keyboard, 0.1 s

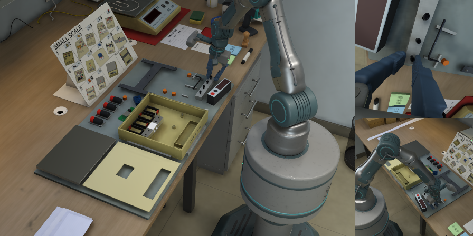R 159 1215 1672, -14 99 6, -89 -15 42, 20. Base. Camera 1259, 1 66 75, 100 -1 0

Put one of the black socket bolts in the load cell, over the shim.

> x14
